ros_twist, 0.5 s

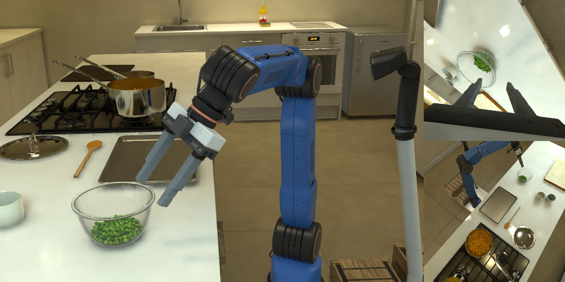R 677 456 134, 58 12 -81, -59 75 -31, 71. Camera 573 1334 546, -2 -94 -34, -100 2 -2

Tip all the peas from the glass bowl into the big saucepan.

twist: {linear: {x: 0.063, y: 0.014, z: -0.078}, angular: {x: 0.00, y: 0.00, z: 0.00}}
gripper: {position: 0.071}
